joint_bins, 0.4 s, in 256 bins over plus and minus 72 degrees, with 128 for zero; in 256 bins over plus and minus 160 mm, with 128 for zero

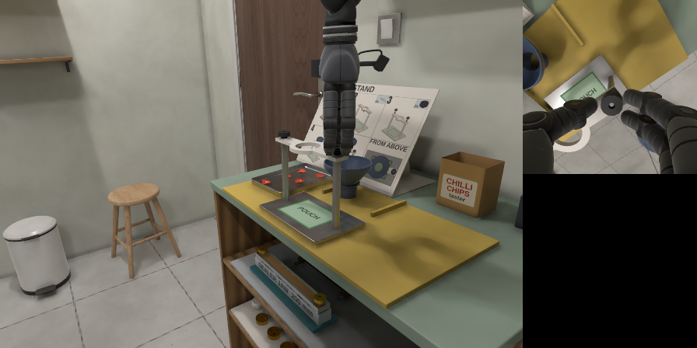R joints 121 35 -135 93 -62 23 -63, 840 -321 211, 0 1 -100, -89 -46 0, 31, tips 0 -27 176, 15 26 178, -15 26 178. Torso joints 727. Base. Camera 232 -606 386, 74 58 -34, 60 -80 -5

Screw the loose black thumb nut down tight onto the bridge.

132 125 121 129 135 131 83 52 128 128 128 128 128 128 128 128 128 127 128 128 128
